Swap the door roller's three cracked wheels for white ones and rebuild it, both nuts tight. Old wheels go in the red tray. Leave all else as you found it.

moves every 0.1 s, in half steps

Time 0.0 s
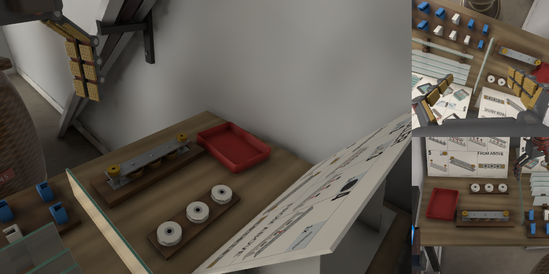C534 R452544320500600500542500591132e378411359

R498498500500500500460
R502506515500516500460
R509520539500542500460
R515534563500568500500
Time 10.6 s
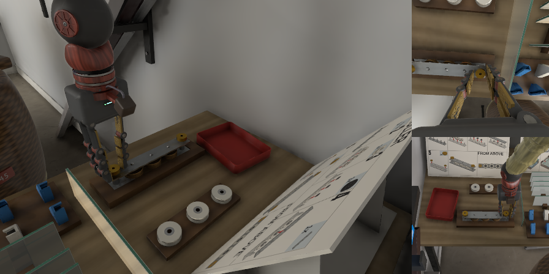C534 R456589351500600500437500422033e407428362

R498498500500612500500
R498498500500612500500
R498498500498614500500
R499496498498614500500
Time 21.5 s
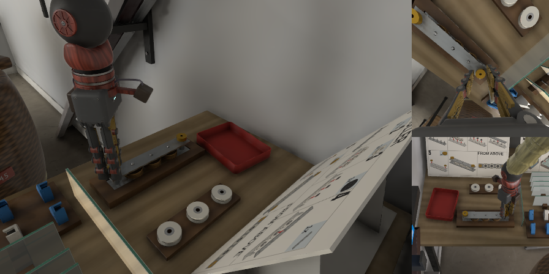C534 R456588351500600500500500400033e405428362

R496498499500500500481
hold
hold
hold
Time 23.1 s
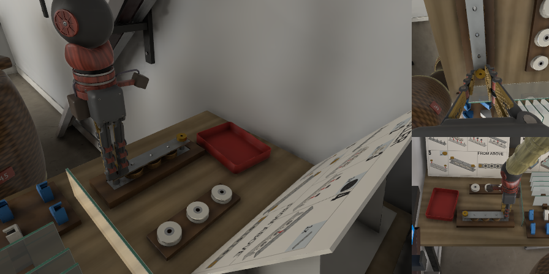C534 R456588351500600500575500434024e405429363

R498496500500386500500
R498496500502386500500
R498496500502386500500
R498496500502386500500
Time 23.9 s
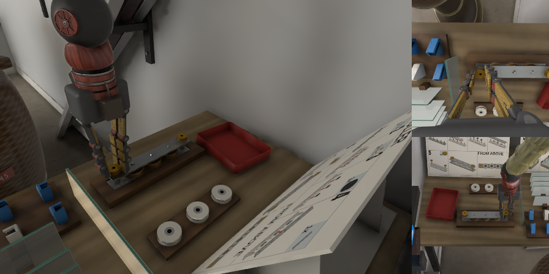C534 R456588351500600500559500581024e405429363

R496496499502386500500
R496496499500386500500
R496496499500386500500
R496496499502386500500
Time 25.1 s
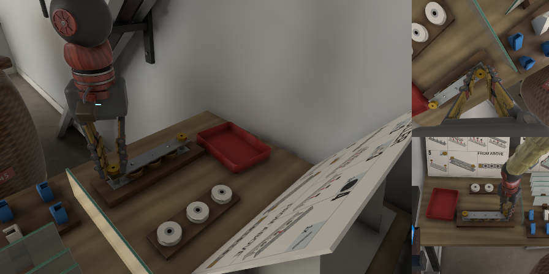C534 R456588351501600500404501471024e404429363

R496496499500386500500
R496496499500386500500
R498496500500394500500
R498496500500432500500
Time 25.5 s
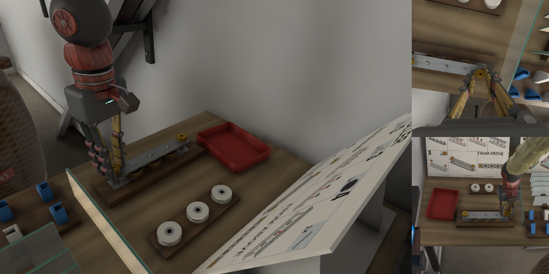C534 R456588351500600500452500412024e404429363

R498496500500474500500
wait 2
R498496500500500500510
R498496500500500500509
hold
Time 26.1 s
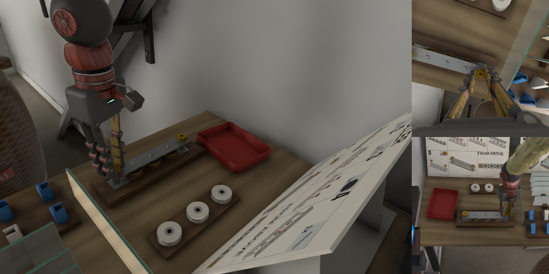C534 R456588351500600500457500410024e404429363

hold
hold
hold
R497498497500508500500
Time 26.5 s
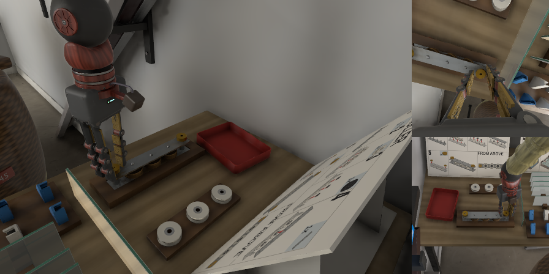C534 R456588352500600500457500410033e404429363

R497498497500546500500
R496498499500588500500
R498496500500610500500
R498496500500614500500
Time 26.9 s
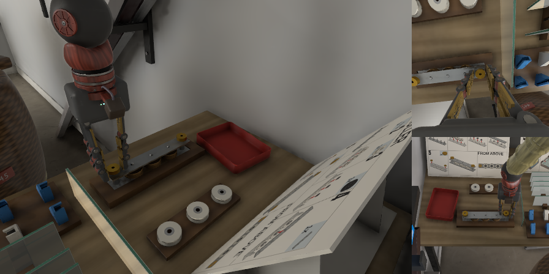C534 R456588351500600500423500436033e404429363

R498496500500614500500
R496498499500614500500
R498498500500614500500
R498496500500614500500
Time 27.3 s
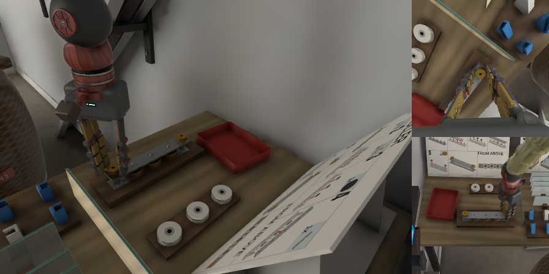C534 R456588351500600500403500524033e404429363

R498496500500612500500
R496496499500612500500
R496498499500614502500
R498498500500614502500
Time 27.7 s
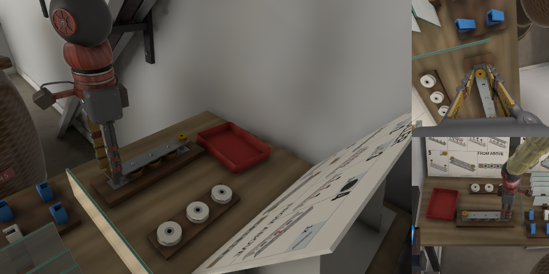C534 R456588351500600500452500588033e404429363

R498496500500614500500
R498496500500614500500
R496496499500614500500
R498498500500614500500
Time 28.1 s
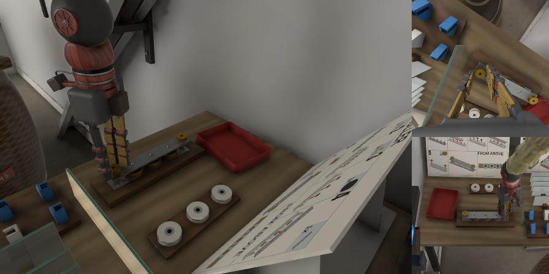C534 R456588351500600500533500594033e404429363

R498498500500614500500
R499496498500614500500
R497496497498614500500
R496496499498612500500
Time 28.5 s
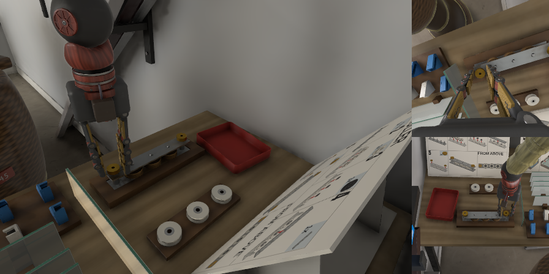C534 R456588351500600500588500548033e404429363

R496498501500612500500
R498496500500614500500
R498496500500614500500
R498496500500614500500
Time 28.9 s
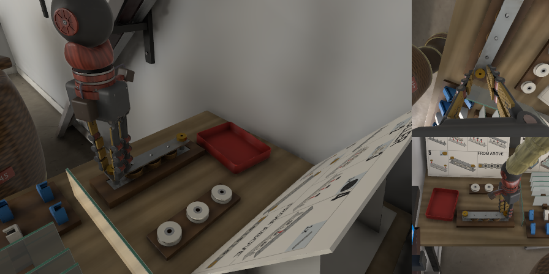C534 R456588351500600500591500458033e404429363

R498498500500614500500
R498498500500614500500
R498498500498614500500
R496496499498606500500
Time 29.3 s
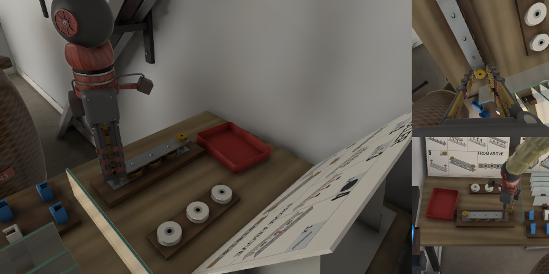C534 R456588351500600500540501408033e405429363

R496496499500568500500
hold
hold
R498498500500500500481
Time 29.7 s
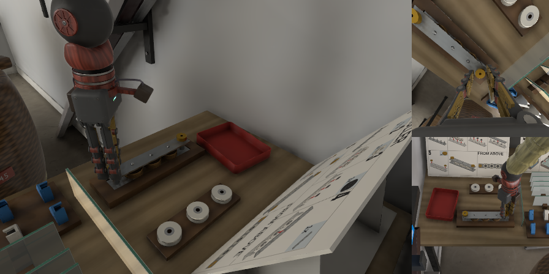C534 R456588351500600500500500400033e404429363

hold
R498496500
hold
hold
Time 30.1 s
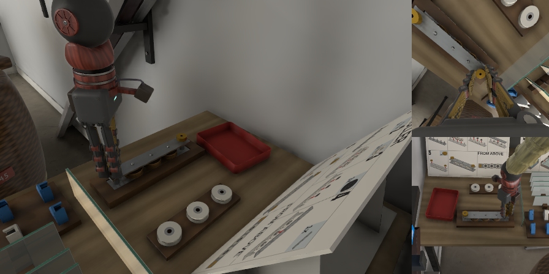C534 R456588351499600500500500400025e404429363

hold
hold
hold
R498498500500492498500
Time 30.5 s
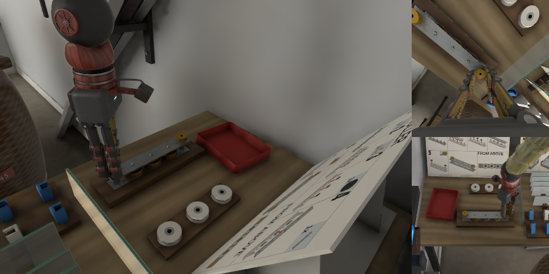C534 R456588351499600500501500400024e404429363

R498498500500452498500
R498496500500412500500
R498496500500390500500
R499498498500386498500
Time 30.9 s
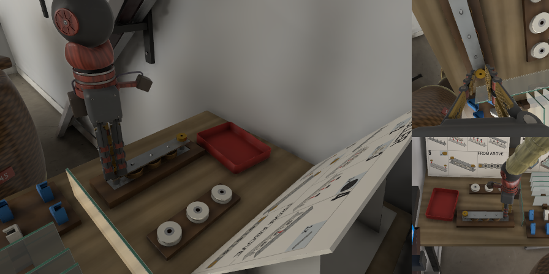C534 R456588351500600500560500420024e404429363

R498496500500386498500
R498496500500388500500
R498496500500386500500
R498496500502386500500
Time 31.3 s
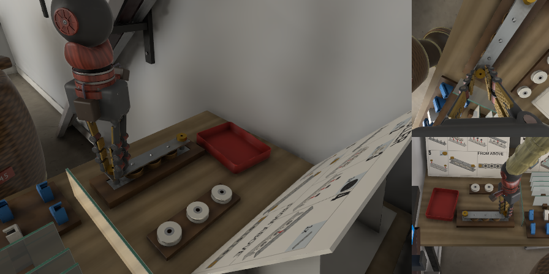C534 R456588351500600500600500490024e404429363

R498496500502386500500
R498498500502386500500
R498498500500386500500
R498496500500386500500
